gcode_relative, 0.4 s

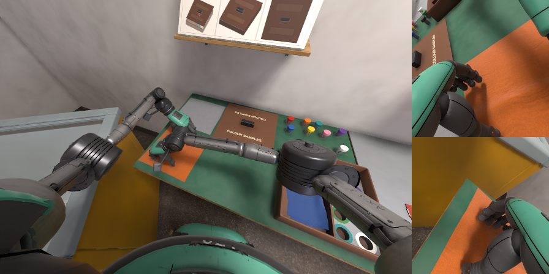R 384 241 28, 0 0 -100, 26 97 0, 74, tips 15 2 124, 21 91 126, 4 92 125, -12 91 122, -27 90 109. L 539 195 25, -2 0 -100, 24 97 -1, 81, tips 15 1 125, 21 -95 126, 4 -95 125, -13 -95 122, -27 -95 107. Base. Head 8 46. Camera 120 11 561, 62 10 -78, 14 -99 -1

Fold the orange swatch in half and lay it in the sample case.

T1 G91 G1 X-0.4 Y-0.8 Z-0.4 A0.0 B0.0 C0.0 S74.6
T2 G91 G1 X0.0 Y-0.3 Z0.4 A0.0 B0.0 C0.0 S81.4
